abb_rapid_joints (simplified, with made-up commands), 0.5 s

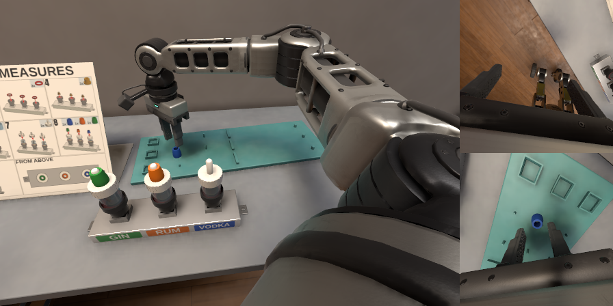R joints 97 48 -98 82 95 -87 -58, 512 -284 956, -1 0 -100, 100 3 -1, 37. L joints 140 40 -122 83 -54 98 -145, 452 250 1179, 0 0 -100, 0 -100 0, 110. Torso joints 402. Base. Head -47 41. Camera 98 -62 1284, 51 -56 -65, -74 -68 0
T_ROB_R: MoveAbsJ [96.5,47.8,-98.3,82.3,95.2,-87.3,-57.8], v10, fine, tool0;
T_ROB_R: g_MoveTo 37.4;
T_ROB_L: MoveAbsJ [140.4,39.9,-122.2,83.1,-54.2,98.5,-144.9], v10, fine, tool0;
T_ROB_L: g_MoveTo 110.0;
Set_torso [402.1];
Set_base [0.0,0.0,0.0];
Set_head [-47.3,40.6];

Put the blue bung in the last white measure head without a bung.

T_ROB_R: MoveAbsJ [94.6,47.5,-99.1,81.9,93.8,-84.9,-60.9], v40, fine, tool0;
Set_base [-0.2,0.0,0.0];
